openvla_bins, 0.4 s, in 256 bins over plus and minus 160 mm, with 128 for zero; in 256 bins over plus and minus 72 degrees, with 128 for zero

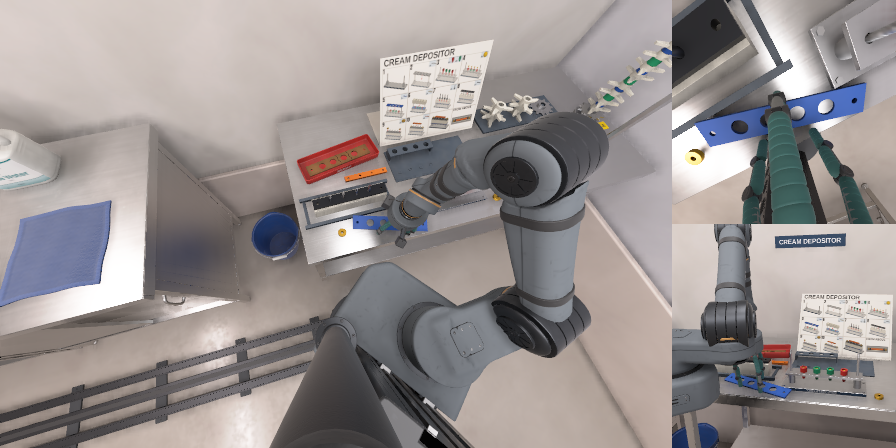R 196 6 792, -2 23 97, 88 -46 13, 85. Base. Camera 766, 0 -36 -93

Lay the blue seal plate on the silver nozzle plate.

128 129 131 128 128 128 115 128 128 128
